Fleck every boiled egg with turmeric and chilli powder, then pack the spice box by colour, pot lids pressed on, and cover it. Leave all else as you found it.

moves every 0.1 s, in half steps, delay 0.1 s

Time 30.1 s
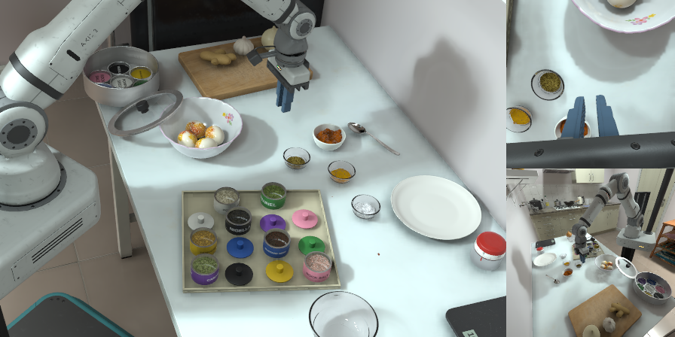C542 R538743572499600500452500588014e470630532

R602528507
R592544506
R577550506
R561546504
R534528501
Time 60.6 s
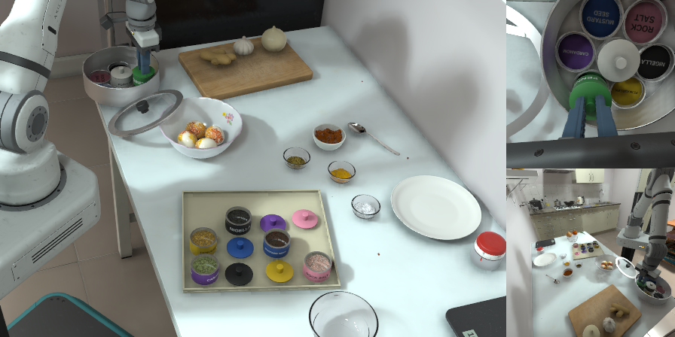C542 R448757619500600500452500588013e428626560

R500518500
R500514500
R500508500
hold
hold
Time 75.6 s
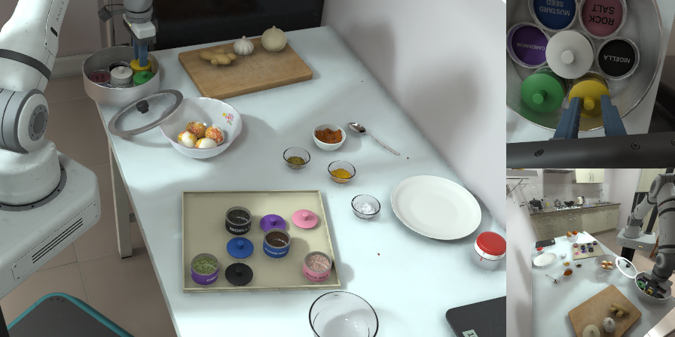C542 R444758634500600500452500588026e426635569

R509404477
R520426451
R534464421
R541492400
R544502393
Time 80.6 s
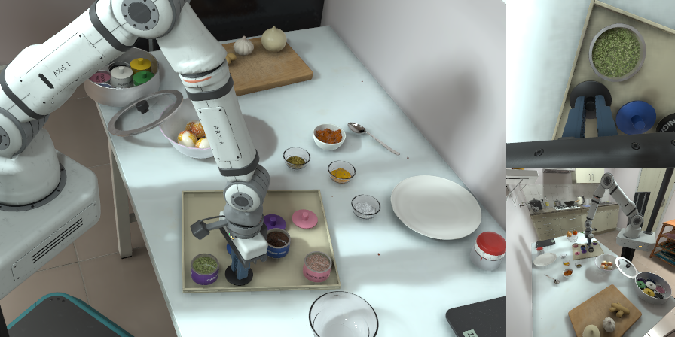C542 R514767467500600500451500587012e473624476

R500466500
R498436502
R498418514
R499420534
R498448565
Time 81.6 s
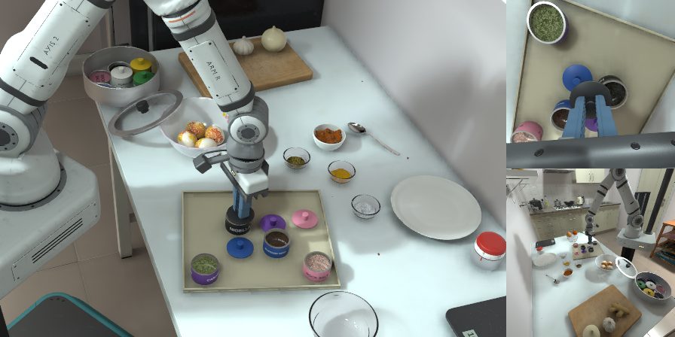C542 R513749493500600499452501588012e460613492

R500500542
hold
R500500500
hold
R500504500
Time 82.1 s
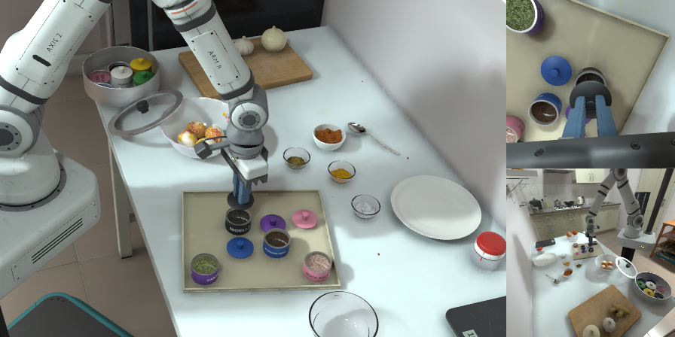C542 R513749501500600500452500588012e460613497

R498528498
R497552496
R499552496
R500538498
R498534500
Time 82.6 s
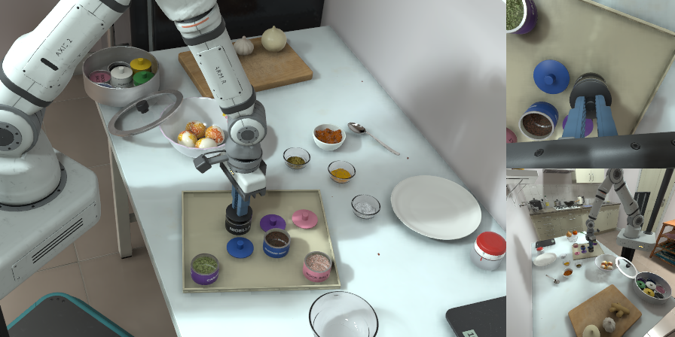C542 R513758500500600500452500588012e466617497

R500536500
R500532500
R500524500
R498506500
R498482500
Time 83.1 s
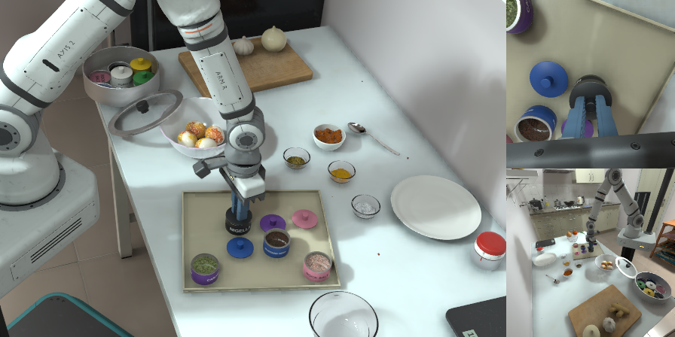C542 R513761500500600500452500588013e469619497

R498452500
R500428500
R500434500
R500450500
R500472500
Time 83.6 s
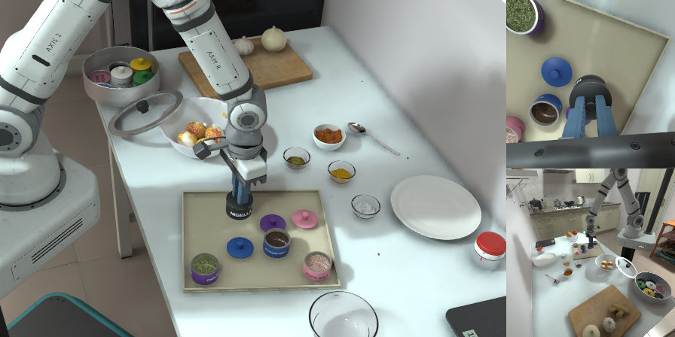C542 R512748500500600500452500588013e460612496

R500488500
hold
hold
hold
R483480526
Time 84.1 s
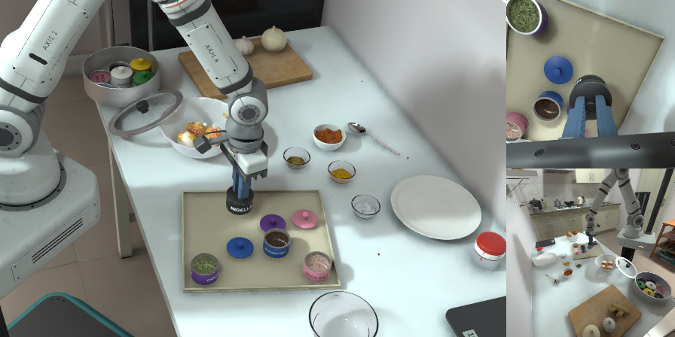C542 R512745500500600500452500588013e457611496

R467462555
R452452577
R447456586
R444470592
R442484596
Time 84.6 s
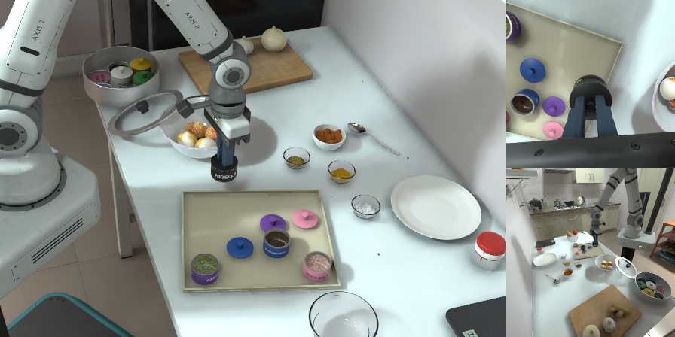C542 R502736517500600499452501588013e446605502

R442494598
R440500597
R440500599
R440500599
R440500599
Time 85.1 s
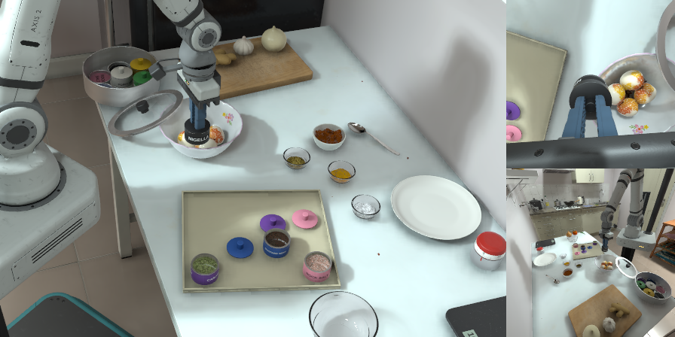C542 R486734543501600499452501588013e437603511

R440500599
R440500599
R441500601
R441500601
R441500601
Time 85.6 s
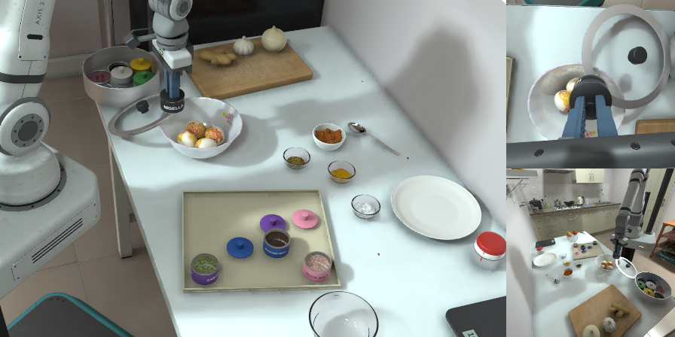C542 R470734570501600500452501588013e431604521

R440500599
R440500599
R441500601
R443500600500500502500
R441500601
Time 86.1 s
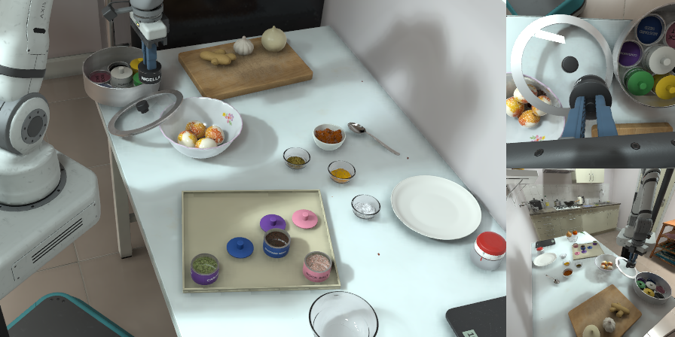C542 R454734596501600500452501588013e427608535

R441500601
R440502599
R442506598
R444520596
R445534590
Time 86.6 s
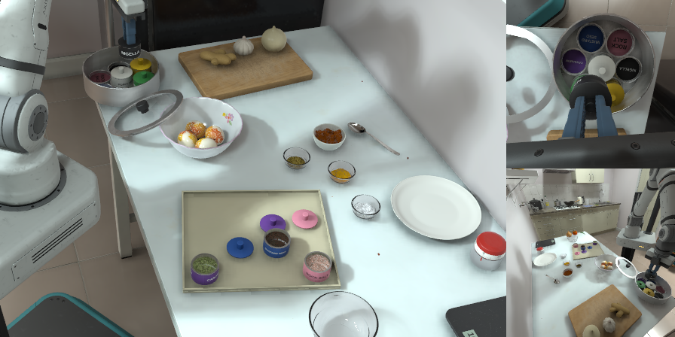C542 R438735622500600499452501588013e421616550

R454544577
R464542561
R480526535
R493508511
hold
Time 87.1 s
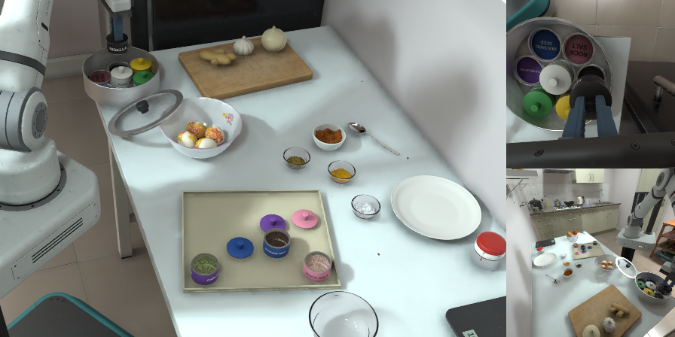C542 R428745638500600499452501588013e417628565

hold
R500500500
hold
hold
R500526500
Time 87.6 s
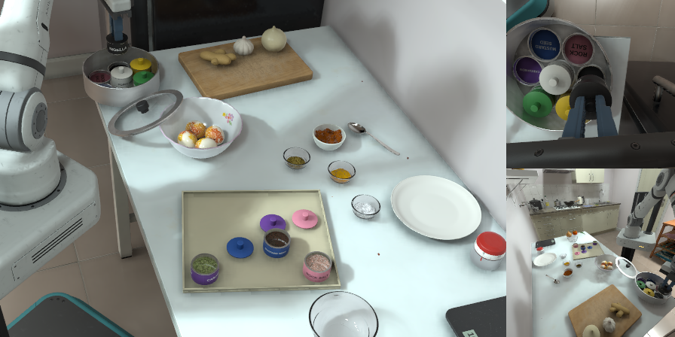C542 R428745638500600500452500588013e417628565

R502554500
R502564502
R500554500
R500536498
R500524500
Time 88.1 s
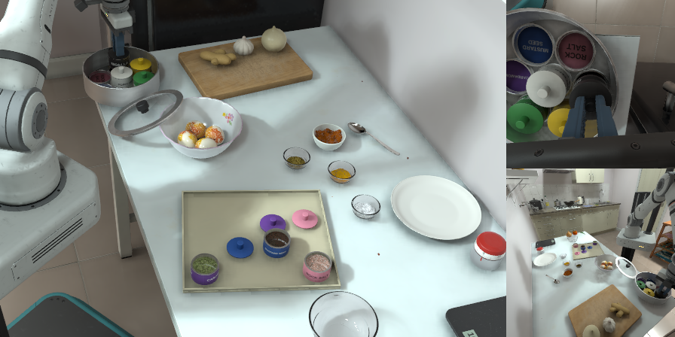C542 R429757638500600500452500588013e418634570

R500518500
R500514500
R500508500
hold
hold
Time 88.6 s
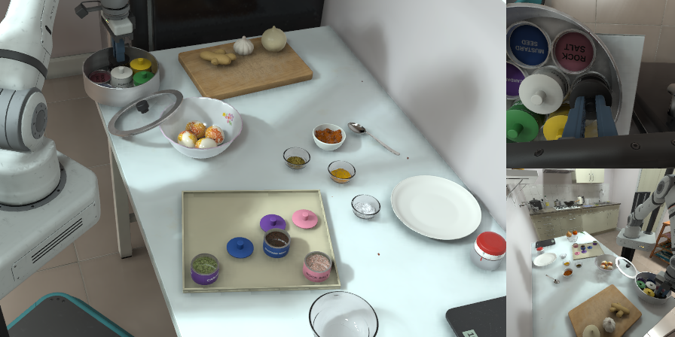C542 R429761638500600500452500588013e418636572

R500500500
R500498500500500500513
hold
hold
hold
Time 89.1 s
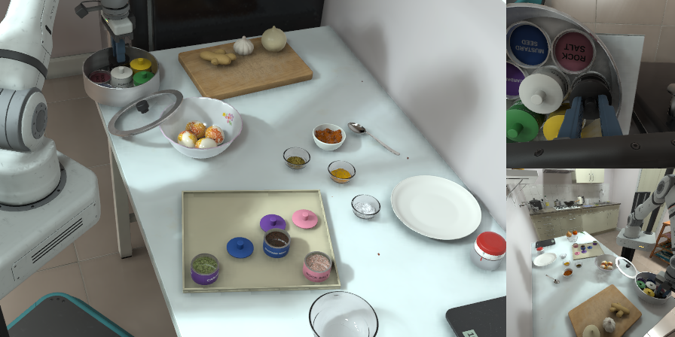C542 R429761638500600500452500588019e418636572

R500492498
R500462498
R502428498500500500505
R510408487
R522412469
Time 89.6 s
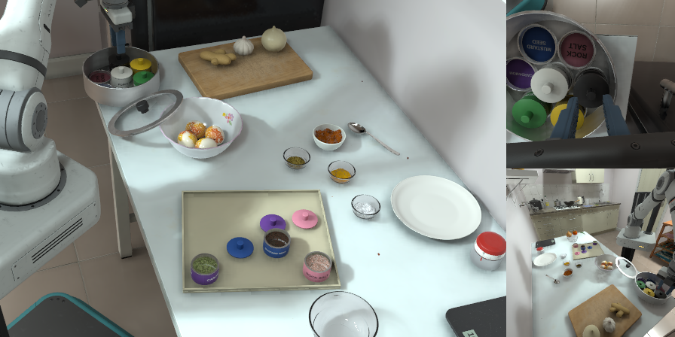C542 R429750637500600500452500588031e418632568

R542446440
R560482417
R569502408
R569502408
R568502406
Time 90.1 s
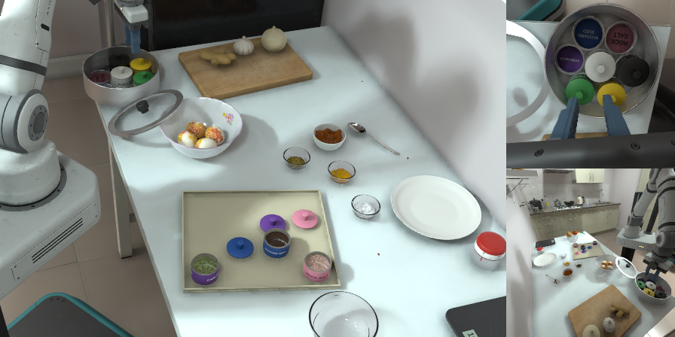C542 R443741619500600500452500588031e423619554

R568502406
R568502406
R569500408
R569500408
R569502408
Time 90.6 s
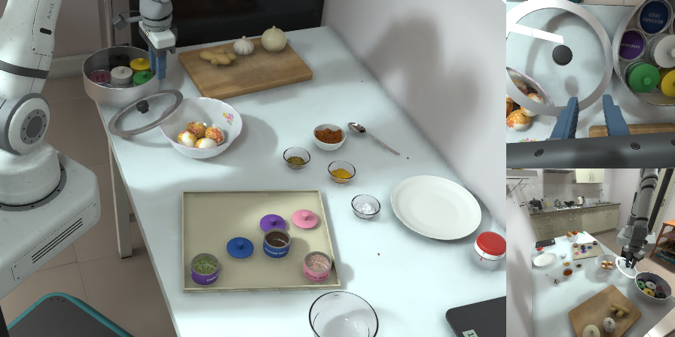C542 R461742594500600500452500588031e431613541

R569502408
R568502406
R568500406
R569500408
R569502408
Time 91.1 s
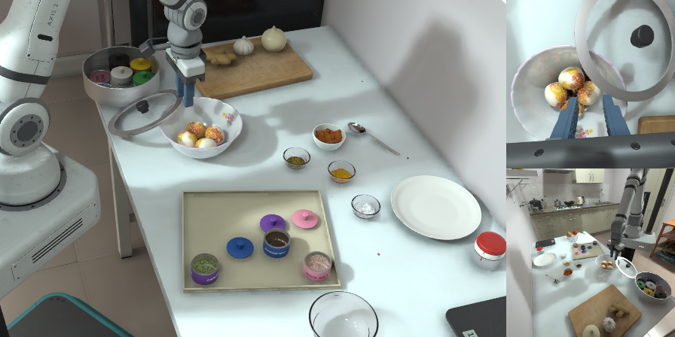C542 R480742569500600500452500588031e439609529

R569502408
R569502408
R571500408
R571500410
R571502410
